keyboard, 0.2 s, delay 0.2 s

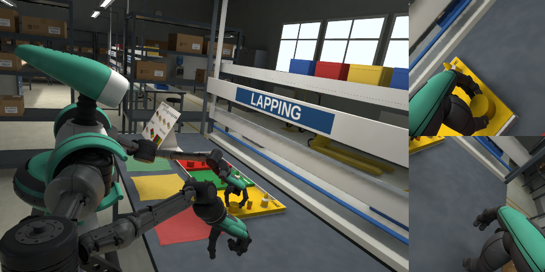R 112 494 635, 0 100 1, 93 0 38, 60, tips 15 9 124, 23 85 125, 7 84 125, -10 40 66, -22 39 60. L 191 582 1051, 1 100 0, -99 1 -12, 36, tips 14 -19 124, 23 -70 125, 6 -69 124, -10 -43 56, -22 -41 51. Base. Camera 1491, 3 27 96, 99 -11 0

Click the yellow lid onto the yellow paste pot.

R> x1 L> f2 x15
